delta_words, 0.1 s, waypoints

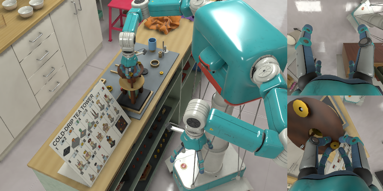R -117 1051 1134, 0 100 -1, -29 -1 -96, 31, tips 0 -22 123, 22 0 123, 0 22 123, -22 0 123. L 124 905 561, 0 100 0, -34 0 94, 126, tips 0 73 123, 73 0 123, 0 -73 123, -73 0 123. Base. Camera 2118, -4 73 68, 100 5 0

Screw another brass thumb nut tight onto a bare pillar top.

R left 1 ccw 43 open 1t500500500i500500500m500500500r499500500 L right 0 tipaway 0 B500500500
